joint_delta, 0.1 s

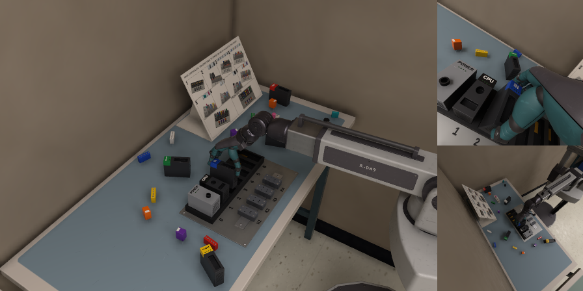R joints 16 87 73 11 -53 2, 693 -133 111, 1 21 -98, 95 -31 -5, 93, tips 14 -8 122, 22 102 119, 4 97 123, -12 95 120, -28 94 102. Torso joints 698. Base. Camera 459 930 1142, 18 -74 -65, -97 -24 1

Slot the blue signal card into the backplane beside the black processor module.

R502497500509500491485t503546498i499478504m500486500r500500500l500500500
